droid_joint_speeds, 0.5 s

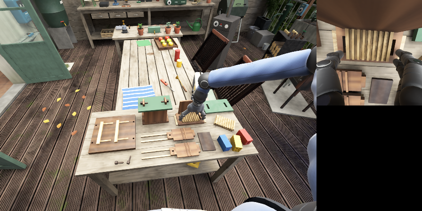R joints 91 46 -124 103 -54 -12 -127, 734 -329 51, 12 0 -99, 1 -100 0, 146, tips 0 -85 177, 15 84 179, -15 83 179. Torso joints 829. Base. Camera 138 -16 864, 67 -7 -73, -11 -99 0

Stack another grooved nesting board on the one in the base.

[0.28, 0.34, -0.02, 0.39, -0.13, -0.30, 0.30, 0.04, 0.000, -0.011, -0.005, 0.000, 0.008, -0.004, 0.000, 0.009, -0.003, -0.005, 0.000, 0.000, -0.002]
